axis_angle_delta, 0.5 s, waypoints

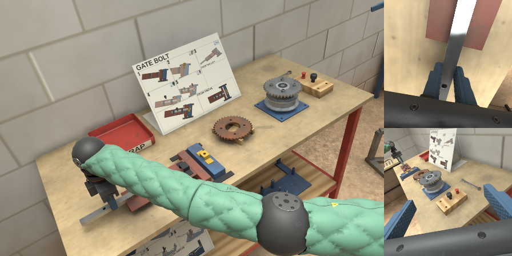R 565 -548 292, 74 62 -27, 62 -78 -8, 110. L 1027 600 55, 0 0 -100, -93 36 0, 20. Base. Camera 423 875 767, 52 -59 -62, -81 -58 -12

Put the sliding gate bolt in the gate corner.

right position: 0.0 0.0 0.0; rotation: -0.33 -0.94 0.02 0.1
left position: -2.6 -6.4 -0.3; rotation: -0.92 -0.08 -0.38 0.5; gripper: 0.0
base: 0.0 0.0 0.0
